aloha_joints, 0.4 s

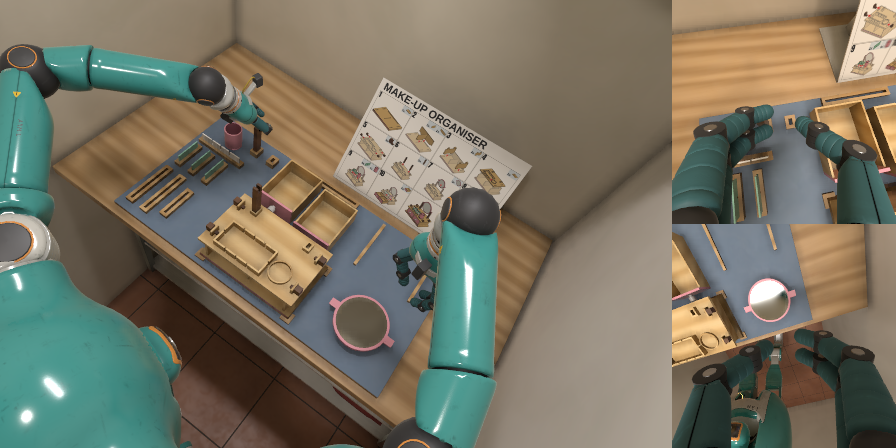R joints 144 61 -100 74 -57 99 -49, 543 -198 323, -1 0 -100, -1 -100 0, 22, tips 0 -20 145, 12 19 146, -12 19 147. L joints 110 88 -86 102 -105 57 -41, 635 356 182, 62 3 -78, 4 -100 -1, 22, tips 0 20 145, 12 -19 146, -12 -19 146. Torso joints 421. Base. Camera 136 -274 1020, 46 30 -84, 74 -64 17
[1.925, 1.544, -1.493, 1.784, -1.831, 0.989, -0.720, 0.17, 0.000, 0.020, 0.145, 0.012, -0.019, 0.146, -0.012, -0.019, 0.146, 2.505, 1.066, -1.753, 1.283, -1.001, 1.727, -0.862, 0.17, 0.000, -0.020, 0.145, 0.012, 0.019, 0.146, -0.012, 0.019, 0.147, 0.421, 0.000, 0.000, 0.000]

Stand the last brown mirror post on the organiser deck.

[1.819, 1.526, -1.563, 1.846, -2.275, 0.942, -0.225, 0.17, 0.000, 0.020, 0.145, 0.012, -0.019, 0.146, -0.012, -0.019, 0.146, 2.510, 1.064, -1.752, 1.280, -1.003, 1.732, -0.863, 0.17, 0.000, -0.020, 0.145, 0.012, 0.019, 0.146, -0.012, 0.019, 0.147, 0.421, 0.000, 0.000, 0.000]
